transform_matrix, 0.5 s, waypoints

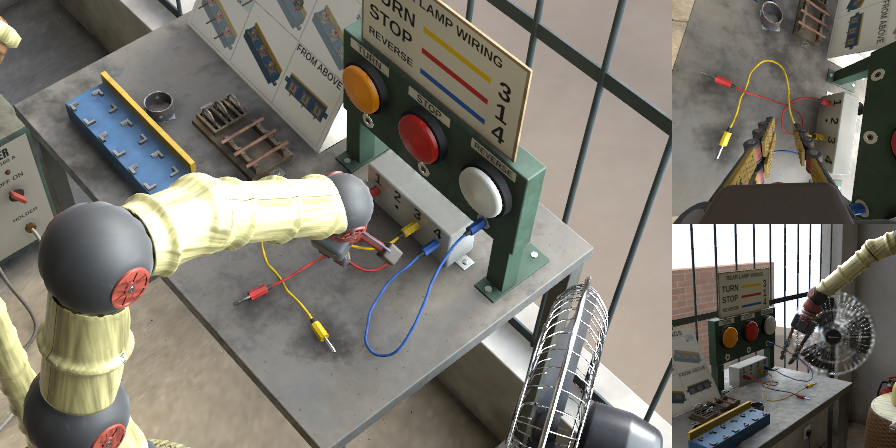R 484 214 979, 24 38 -89, 84 38 39, 29. Camera -30 -650 2345, 30 52 -80, 86 -51 0
matrix: -0.484 0.842 0.239 0.484 0.844 0.378 0.380 0.214 0.230 0.386 -0.893 0.979; gripper: 0.029

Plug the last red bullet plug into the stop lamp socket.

matrix: -0.882 0.470 0.048 0.440 0.457 0.823 0.338 0.238 0.120 0.320 -0.940 0.958
